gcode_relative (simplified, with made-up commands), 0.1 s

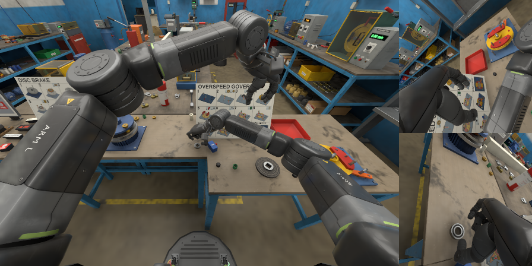R 544 9 30, 0 0 -100, 51 86 0, 29, tips 16 17 107, 16 78 107, 6 43 75, -9 40 66, -21 39 59. L 483 -201 328, 14 3 -99, -33 94 -2, 51, tips 15 -14 125, 23 -80 126, 6 -80 126, -10 -40 66, -21 -39 60. Base. Head 0 45. Camera 75 -2 575, 70 0 -71, 0 -100 0

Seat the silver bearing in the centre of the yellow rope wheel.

T1 G91 G1 X0.1 Y-0.3 Z-5.2 A0.1 B-0.5 C0.0 S29.1
T2 G91 G1 X0.0 Y0.0 Z0.0 A0.0 B0.0 C0.0 S50.7
